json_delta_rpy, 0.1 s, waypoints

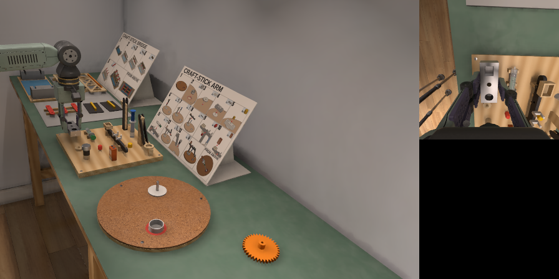R 641 292 52, 1 0 -100, 96 -26 1, 34. Base. Camera 82 -665 560, 74 51 -44, 61 -78 13

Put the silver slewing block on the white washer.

{"arm": {"position": {"x": -0.1, "y": -5.1, "z": 5.0}, "rotation": {"roll": 0.0, "pitch": 0.4, "yaw": -0.7}, "grip": 0.20}, "base": {"forward": -0.5, "left": 0.1, "turn_left": 0.0}}
